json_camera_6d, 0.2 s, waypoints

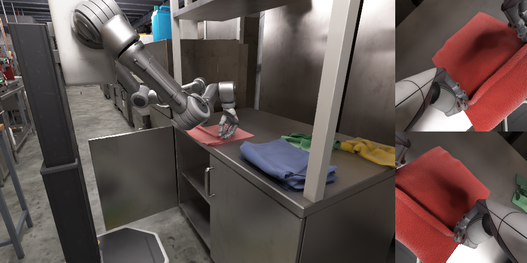R 124 21 1122, -43 90 0, 72 34 60, 0, tips 16 38 135, 25 54 136, 7 55 134, -11 51 132. L 7 -41 1314, -48 87 10, -80 -39 -45, 0, tips 17 -39 135, 25 -55 136, 8 -56 136, -11 -51 132. Base. Camera 1280, -2 -95 -32
{"right": {"position": [0.124, 0.021, 1.122], "rotation": [-0.541, -0.259, 0.800, 0.725, 0.339, 0.600], "gripper": 0.000, "thumb": [0.016, 0.038, 0.135], "index": [0.025, 0.054, 0.136], "middle": [0.007, 0.055, 0.134], "ring": [-0.011, 0.051, 0.132]}, "left": {"position": [0.007, -0.041, 1.314], "rotation": [0.357, 0.293, -0.887, -0.804, -0.387, -0.452], "gripper": 0.000, "thumb": [0.017, -0.039, 0.135], "index": [0.025, -0.055, 0.136], "middle": [0.008, -0.056, 0.136], "ring": [-0.011, -0.051, 0.132]}, "base": [0.000, 0.000, 0.000]}

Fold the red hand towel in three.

{"right": {"position": [0.124, 0.021, 1.122], "rotation": [-0.542, -0.259, 0.800, 0.725, 0.339, 0.600], "gripper": 0.000, "thumb": [0.019, 0.059, 0.126], "index": [0.023, 0.048, 0.132], "middle": [0.006, 0.056, 0.133], "ring": [-0.011, 0.059, 0.132]}, "left": {"position": [0.007, -0.041, 1.314], "rotation": [0.357, 0.294, -0.887, -0.803, -0.388, -0.452], "gripper": 0.000, "thumb": [0.019, -0.060, 0.126], "index": [0.023, -0.048, 0.132], "middle": [0.006, -0.054, 0.133], "ring": [-0.011, -0.059, 0.132]}, "base": [0.000, 0.000, 0.000]}
